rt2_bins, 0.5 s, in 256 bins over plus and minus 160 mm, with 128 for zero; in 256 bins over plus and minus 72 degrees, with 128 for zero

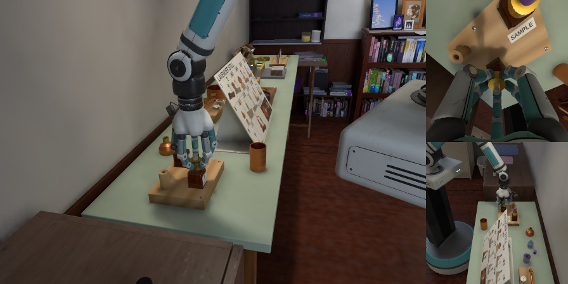R 553 150 862, -1 0 -100, -87 -50 1, 27, tips 0 -22 146, 20 -7 146, 12 17 146, -12 18 147, -20 -7 147. Base. Camera 12 602 1258, 65 -62 -44, -71 -70 -5

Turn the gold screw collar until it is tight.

0 128 128 128 128 128 171 205 128 122 130 135 126 131 133 133 131 124 136 131 120 124 131 128 128 128
